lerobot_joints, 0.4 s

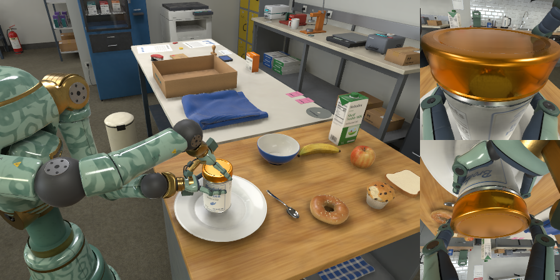R joints 85 -13 -82 52 80 -61 -93, 454 221 1072, 20 49 -85, -92 38 0, 78, tips 0 -44 97, 0 44 98. L joints 8 -7 -5 109 -63 -52 140, 459 225 1028, 77 62 -14, 62 -78 0, 69, tips 0 39 97, 0 -41 97. Torso joints 472. Camera 679 -316 1536, -35 77 -54, 91 41 0
{"right_j1.pos": 85.1, "right_j2.pos": -13.4, "right_j3.pos": -81.6, "right_j4.pos": 52.3, "right_j5.pos": 80.0, "right_j6.pos": -61.4, "right_j7.pos": -92.9, "right_grip.pos": 93, "right_thumb_x.pos": 0.0, "right_thumb_y.pos": -44.2, "right_thumb_z.pos": 96.9, "right_index_x.pos": 0.0, "right_index_y.pos": 44.3, "right_index_z.pos": 97.7, "left_j1.pos": 8.1, "left_j2.pos": -6.6, "left_j3.pos": -5.3, "left_j4.pos": 108.6, "left_j5.pos": -63.1, "left_j6.pos": -52.2, "left_j7.pos": 140.0, "left_grip.pos": 83, "left_thumb_x.pos": 0.0, "left_thumb_y.pos": 39.4, "left_thumb_z.pos": 96.5, "left_index_x.pos": 0.0, "left_index_y.pos": -40.9, "left_index_z.pos": 96.6, "t1.pos": 471.8}

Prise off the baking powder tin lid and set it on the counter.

{"right_j1.pos": 87.7, "right_j2.pos": -12.9, "right_j3.pos": -79.6, "right_j4.pos": 53.0, "right_j5.pos": 81.1, "right_j6.pos": -64.2, "right_j7.pos": -92.6, "right_grip.pos": 75, "right_thumb_x.pos": 0.0, "right_thumb_y.pos": -1.6, "right_thumb_z.pos": 90.8, "right_index_x.pos": 0.0, "right_index_y.pos": -15.0, "right_index_z.pos": 81.8, "left_j1.pos": 8.1, "left_j2.pos": -6.5, "left_j3.pos": -5.3, "left_j4.pos": 108.6, "left_j5.pos": -62.9, "left_j6.pos": -52.1, "left_j7.pos": 139.8, "left_grip.pos": 66, "left_thumb_x.pos": 0.0, "left_thumb_y.pos": 0.9, "left_thumb_z.pos": 89.0, "left_index_x.pos": 0.0, "left_index_y.pos": 16.1, "left_index_z.pos": 74.0, "t1.pos": 471.9}
